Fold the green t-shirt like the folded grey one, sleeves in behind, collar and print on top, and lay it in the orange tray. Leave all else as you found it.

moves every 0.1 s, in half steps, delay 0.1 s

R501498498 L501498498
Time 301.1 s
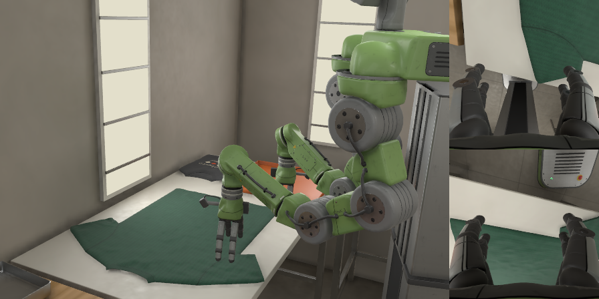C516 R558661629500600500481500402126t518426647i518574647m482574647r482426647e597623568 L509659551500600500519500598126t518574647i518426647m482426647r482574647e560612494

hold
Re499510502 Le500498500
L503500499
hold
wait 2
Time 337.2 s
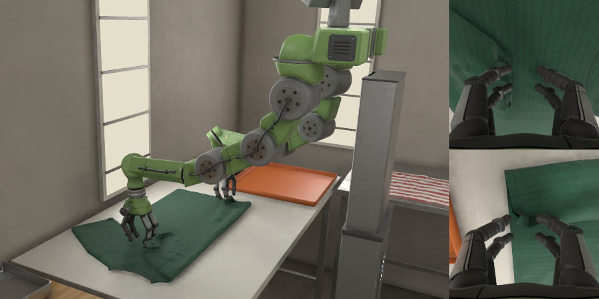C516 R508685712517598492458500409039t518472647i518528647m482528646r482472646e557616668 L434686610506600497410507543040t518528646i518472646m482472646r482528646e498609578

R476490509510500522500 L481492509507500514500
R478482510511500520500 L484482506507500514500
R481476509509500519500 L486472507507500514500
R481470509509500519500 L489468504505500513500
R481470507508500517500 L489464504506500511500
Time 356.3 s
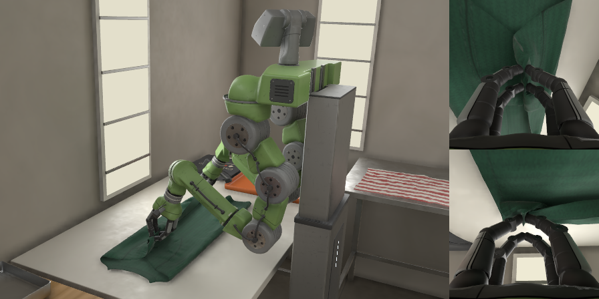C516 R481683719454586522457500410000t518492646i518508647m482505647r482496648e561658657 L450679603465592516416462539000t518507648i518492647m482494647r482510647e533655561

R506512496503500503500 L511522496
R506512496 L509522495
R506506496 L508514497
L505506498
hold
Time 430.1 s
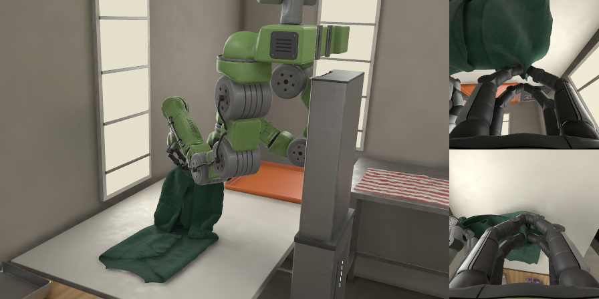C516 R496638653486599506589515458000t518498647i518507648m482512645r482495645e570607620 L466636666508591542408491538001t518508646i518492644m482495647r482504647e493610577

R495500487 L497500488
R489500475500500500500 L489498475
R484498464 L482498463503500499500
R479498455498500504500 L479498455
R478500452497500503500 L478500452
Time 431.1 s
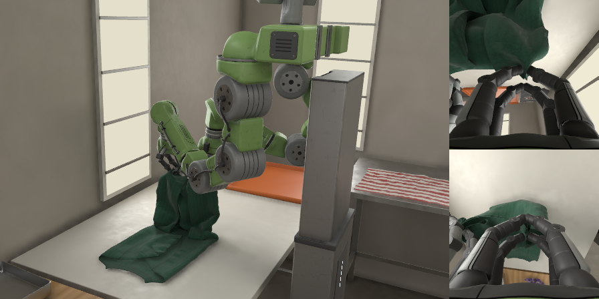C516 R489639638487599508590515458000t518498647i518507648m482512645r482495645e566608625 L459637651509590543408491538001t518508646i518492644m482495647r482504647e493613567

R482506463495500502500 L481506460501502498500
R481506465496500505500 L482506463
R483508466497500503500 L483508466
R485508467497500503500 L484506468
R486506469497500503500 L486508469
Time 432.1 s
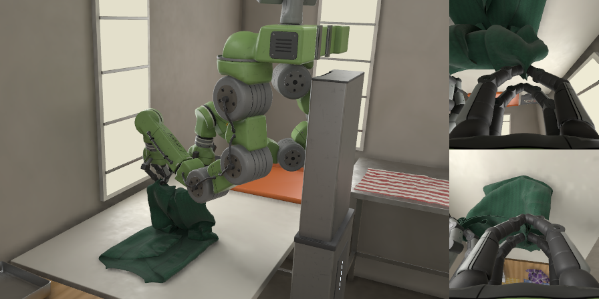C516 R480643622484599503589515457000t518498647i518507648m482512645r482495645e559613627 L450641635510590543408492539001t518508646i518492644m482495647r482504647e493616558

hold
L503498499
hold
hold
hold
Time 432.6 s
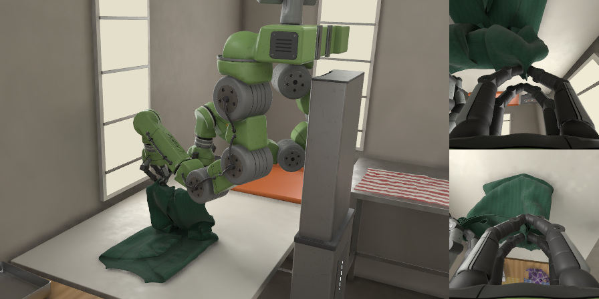C516 R480643621483599503589516457000t518498647i518507648m482512645r482495645e559614627 L449641634511589543408493539001t518508646i518492644m482495647r482504647e493616558

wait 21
R496502489 L496502489
R490506478498500499500 L490506478498500499500
R487510472 L487510472
R486512469 L486514469498502499500
R485516467 L485516467
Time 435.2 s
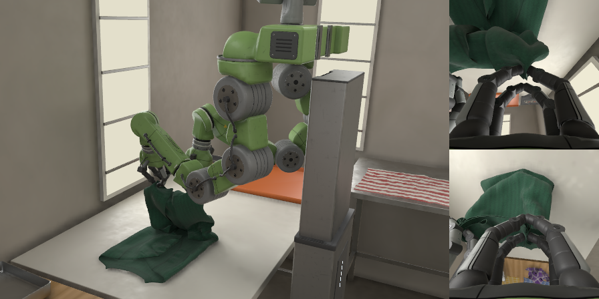C516 R478644618484599502589515457000t518498647i518507648m482512645r482495645e557615627 L448642632511590543408493539001t518508646i518492644m482495647r482504647e493616556

R484520464 L483518466
R484522464498498499500 L482522463497500501500
R482524463 L482526463496502500500
R482528463 L482528463
R482532463498500499500 L482532463496500498500
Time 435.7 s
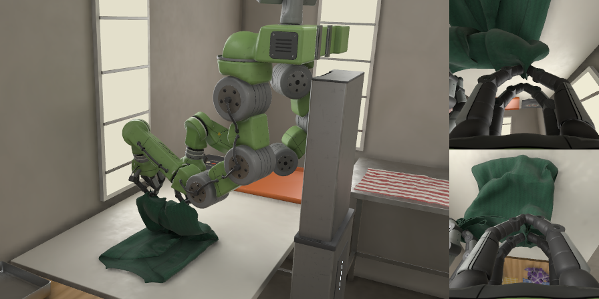C516 R473650609485599501589514457000t518498647i518507648m482512645r482495645e551618625 L443648622512590541409494540001t518508646i518492644m482495647r482504647e493618553

R482536463 L483536461496500498500
R480538462 L480540462
R482544463 L482546463496502500500
R484548464498500499500 L481548465
R486550467 L484550468496502500500
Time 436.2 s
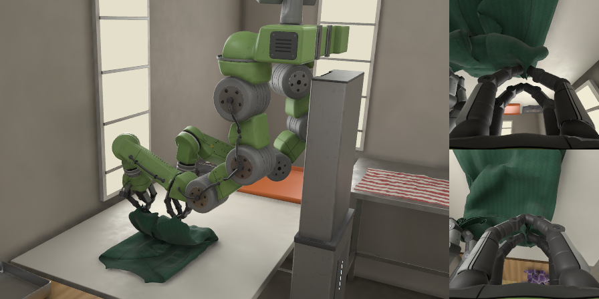C516 R467660599486599501589513457000t518498647i518507648m482512645r482495645e545622623 L437658612514591539409497541001t518508646i518492644m482495647r482504647e493619549

R486550474 L488550474496502500500
R491548481 L491550481496500500500
R495546487498500499500 L493546486496500500500
R498542490 L496542489
R497540492497500501500 L499540493497500501500
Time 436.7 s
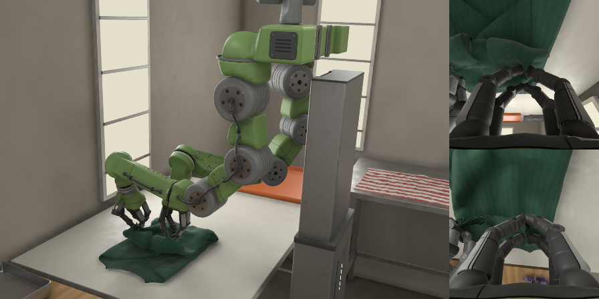C516 R464674592487599500590512457000t518498647i518507648m482512645r482495645e542625621 L434672605515592535409499542001t518508646i518492644m482495647r482504647e492622548

R498538495497500501500 L500538496496500500500
R499532497497500501500 L499532497
R501528498 L501530498497500501500
R501526498497500501500 L501524498
L501514498
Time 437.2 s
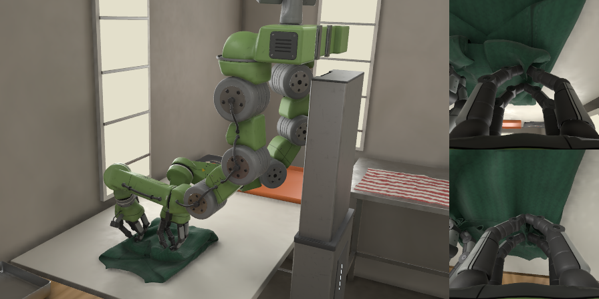C516 R463683591488599499590511457000t518498647i518507648m482512645r482495645e542627621 L433682604515593533409500543001t518508646i518492644m482495647r482504647e492623548

R502504501
R502500501500500500500
hold
hold
hold
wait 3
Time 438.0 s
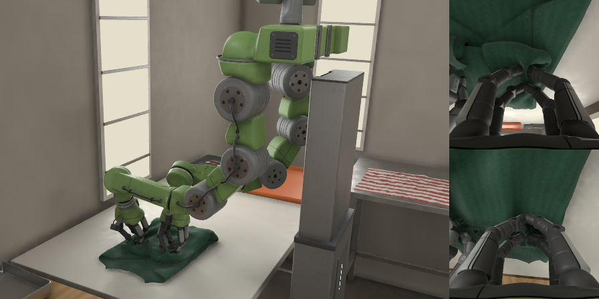C516 R463685591488599498590510457000t518498647i518507648m482512645r482495645e542627621 L433683604515593532409500542001t518508646i518492644m482495647r482504647e492624548

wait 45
Rt500528480i500457466m500463475r500536473 Lt500474483i500535476m500538470r500462469
Rt500507492i500480486m500482490r500514490 Lt500491494i500515492m500515489r500484488
Rt500483499i500510497m500506500r500488500 Lt500511500i500490501m500488499r500513499
Rt500479500i500520499m500514501r500479501 Lt500517501i500482502m500479500r500521500
Rt500480501m500517502r500477502 Lt500518502i500479503
Rt500489501r500484502 Lt500511501i500485502
Rm500505500r500495500 Lt500503500i500495501
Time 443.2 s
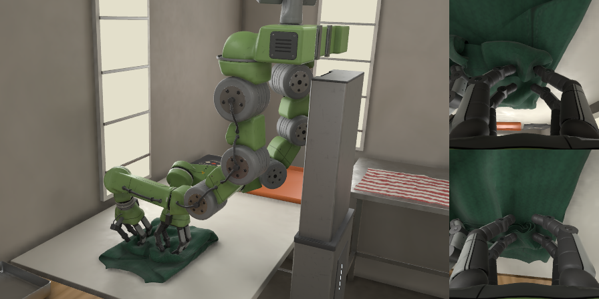C516 R463685591488599498590510457030t518476646i518523647m482524646r482476646e542627621 L433683604515593532409500542034t518526647i518476646m482477646r482522646e492624548

Rm500501500 Lt500499500
R504498500497500501500m500499500r500501500 L501500503497500501500i500501500
R507498499496500500500 L498502504492500503500
R510500498494498499500 L497504503489500504500
R511502496493498501500 L496504505489500506500
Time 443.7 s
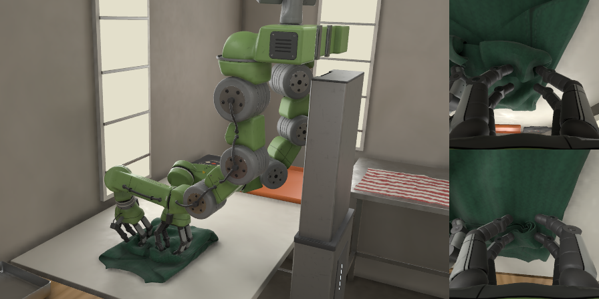C516 R463685590487599496590509457035t518474647i518526647m482526646r482473646e543628621 L432684604514595529409500542037t518526647i518474647m482474646r482525646e491623549

R510502498493500501500 L494504504490500507500
R508500497493500501500 L495502502490500507500
R508500497493500501500 L496504500489500504500
R508500497493500501500 L496504500489500504500
R507500499493500501500 L497502501489500504500
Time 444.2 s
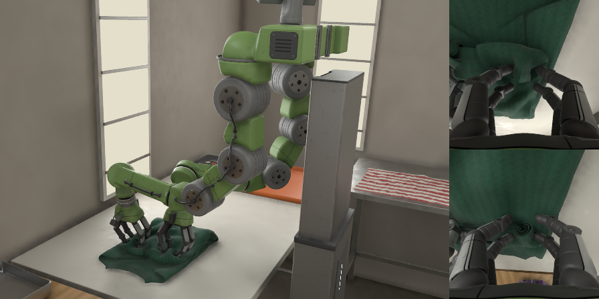C516 R465686589487599489590507457035t518474647i518526647m482526646r482473647e546628623 L430685604510598520409501542037t518526647i518474647m482474646r482525646e490623551

R505500498493500501500 L497502501490500507500
R505500498493500501500 L496502500490500507500
R505500498493500501500 L496502498489500506500
R504500500493500501500 L497500497491500505500i500501500
R503500499495500502500 L498502495494500504500
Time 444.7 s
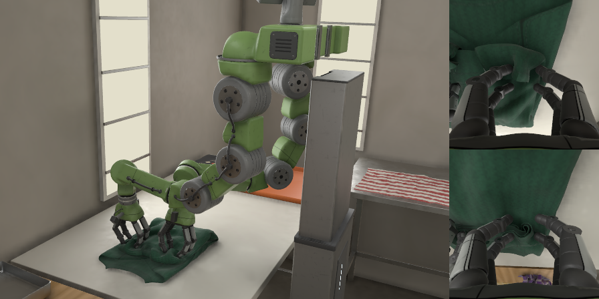C516 R466686589486598483590505456035t518474647i518526647m482526646r482473647e548629624 L429686604505599510409500542037t518526647i518474647m482474646r482525646e489622554

R500500496 L497502492495500502500
R500500491497500501500 L496502489495502502500
R499500488495500502500 L494500484495502502500
R497500488 L493500481497500503500
R496500485497500503500 L492500479497498503500
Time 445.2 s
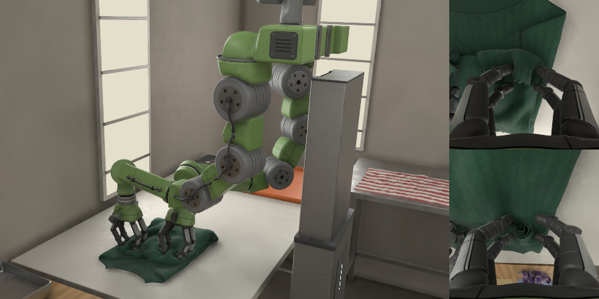C516 R466686587485597479590505456035t518474647i518526647m482526646r482473647e549629624 L427687601503600506410501543036t518526647i518474647m482474646r482525646e489622554

R494500484497498503500 L490502478495500502500
R493500481497500503500 L490502478495500502500
R493500481495500502500 L490500478495500502500
R495500482 L491500476497500503500
R494500484497500501500 L490500478497500503500
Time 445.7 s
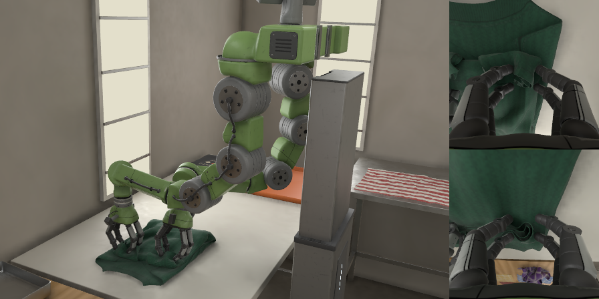C516 R464686583483596476590505456035t518474647i518526647m482526646r482473647e547629623 L424687596501600502410501543036t518526647i518474647m482474646r482525646e488622553

R495498482497500503500 L492500479
R495498482 L491500481
R496500485 L491502481
R494500484499500502500 L489502480
R494500484 L491500481503500499500
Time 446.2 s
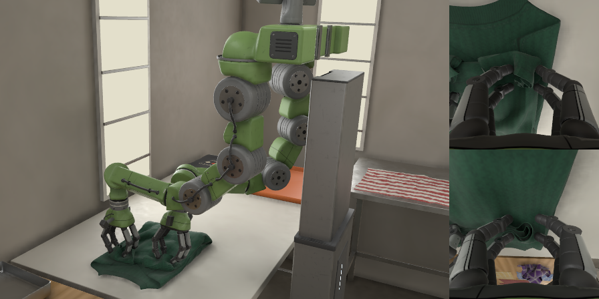C516 R462686578482595474590505456035t518474647i518526647m482526646r482473647e545629622 L422688590501600501409500543036t518526647i518474647m482474646r482525646e488622552

R495498482499500502500 L491500481i500499500
R495500482497502501500 L492500479503500499500
R495500482497502501500 L492502479
R495500482499500502500 L491502481503500499500
R493498481498500504500 L491500481
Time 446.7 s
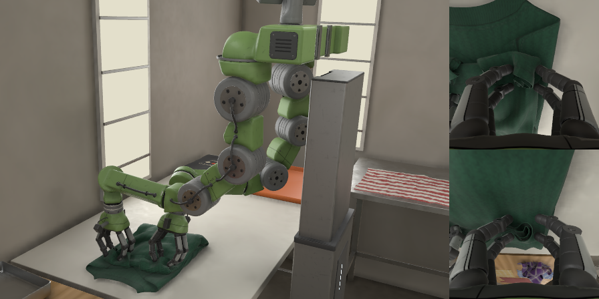C516 R460686574481594473589506456035t518474647i518526647m482526646r482473647e543629621 L419688585502600503409500542037t518526647i518473647m482474646r482525646e487622550

R493498481 L492500479503500499500
R493500481 L493500481505500498500i500501500
R493498481499500502500 L491496481508500497500
R493498481 L491492481511502496500
R495498482 L492488479513500495500
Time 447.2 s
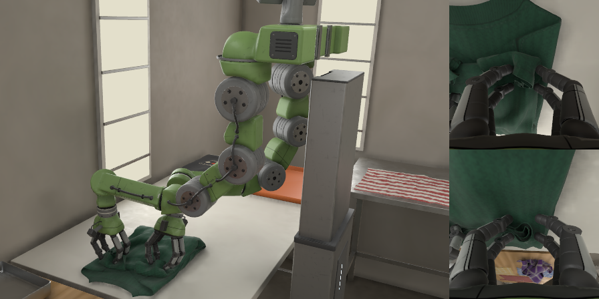C516 R458686569479594472589507456035t518474647i518526647m482526646r482473647e541629619 L416688580504600508409500542037t518526647i518474646m482474646r482525646e486622548

R494498484 L493484481513500495500
R492496483 L495482482513500495500
R493496481501500503500 L493478481511500494500
R494496480 L493476481512500492500
R495496482 L492474483511500494500
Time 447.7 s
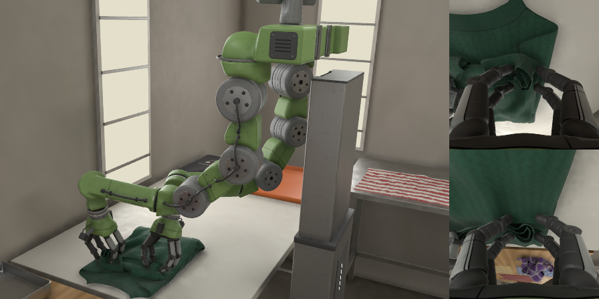C516 R455686564478594473589508456035t518474647i518526647m482526646r482473647e538628617 L414683575509598519410500543036t518526647i518474646m482474646r482525646e484621545

R495496487 L497482488509500495500
L500490496
hold
hold
hold
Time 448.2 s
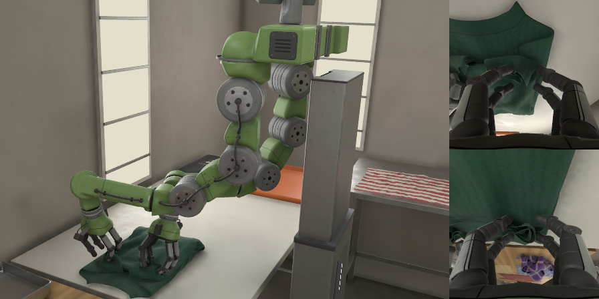C516 R454686562478594473589508456035t518474647i518526647m482526646r482473647e536627616 L413680573512596525410500543036t518526647i518474646m482474646r482525646e482619543

hold
hold
L504498502
R503498503 L503498503
hold
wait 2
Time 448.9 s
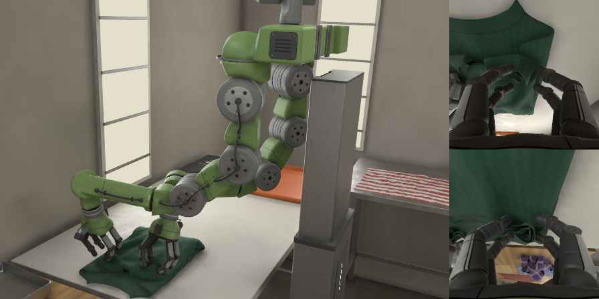C516 R454685562478594473589508456035t518474647i518526647m482526646r482473647e536628616 L413680574512596524410500543036t518526647i518474646m482474646r482525646e482619543

hold
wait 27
R502494501t500497500i500503500m500503500r500498500 L503496499t500502500i500497500m500497500r500503500
R502486501500502500500t500492500i500508500m500508500r500492500 L502494501499500502500t500508500i500491500m500491500r500509500
R502482501t500486500i500513500m500514500r500487500 L504492502t500513500i500486500m500486500r500514500
R504480502502500501500t500483500i500517500m500517500r500483500 L504490502497500501500t500517500i500483500m500483500r500517500
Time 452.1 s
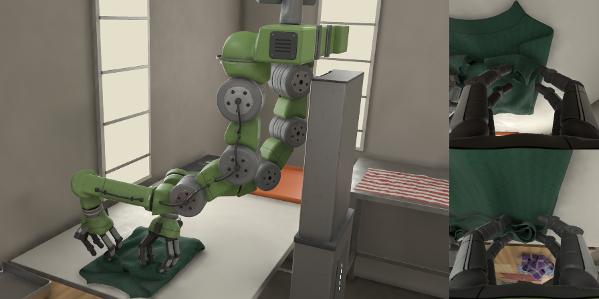C516 R454684562478594473589508455045t518469647i518530647m482530646r482470647e536627616 L413680573511596524410500543046t518531647i518469647m482469646r482530646e482619543

R505480504t500485500i500516500m500516500r500485500 L504490502497500501500t500518500i500482500m500482500r500519500
R504478506 L504490502t500518500i500481500m500481500r500519500
R503480508 L504490500497500501500t500518500i500481500m500481500r500519500
R505480509501502498500m500502500 L504490502t500518500i500481500m500481500r500519500
R507484510 L504492502497500503500t500519500i500481500m500482500r500519500
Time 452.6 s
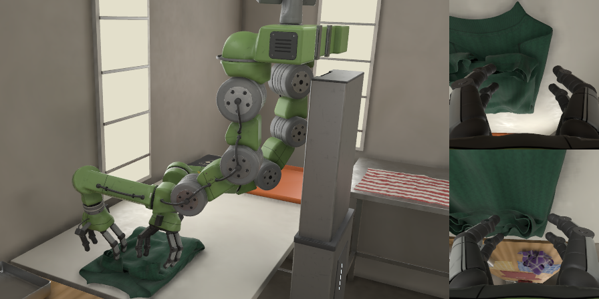C516 R455679563478594474589508455079t518452647i518548647m482548646r482453647e537627616 L414677573511597522410500543101t518559647i518442647m482442647r482558647e483619544

R507486510 L504492502t500511500m500487500
R505490513502500501500 L505492503497500503500t500506499
R505494518503500499500 L507494503495500502500m500498500
R506498525 L510496502494500504500
R505498533501500498500 L512496503494500504500
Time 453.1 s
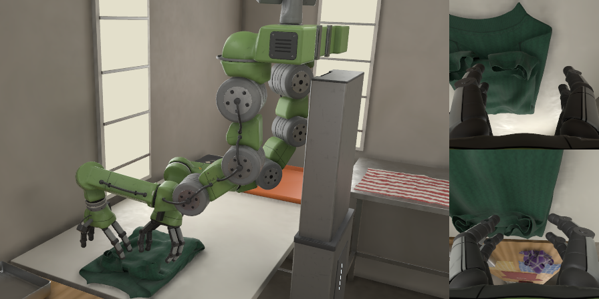C516 R456676567478594475589508455080t518452647i518548647m482548647r482453647e538627617 L414676574509598519409500543126t518574647i518426647m482426647r482574647e484619544

R505498542499498497500 L513496506494500504500
R506498549499498497500 L516496508492500503500
R507498556502500496500 L519496507492500503500
R505498562 L521496507492500503500
R502498563501500498500 L522498506491500505500
